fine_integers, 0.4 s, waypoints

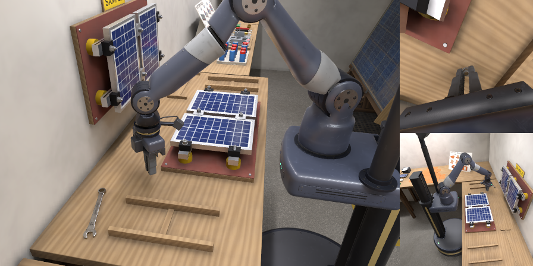R 545 188 42, 1 0 -100, -69 72 -1, 12. Base. Camera 258 873 604, 17 -84 -52, -98 -21 1
54461,18769,4204,-11671,29031,-31,1200,0,0,0

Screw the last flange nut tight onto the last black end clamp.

45388,14800,7938,-21907,22440,-10,3,-10,-2,-1
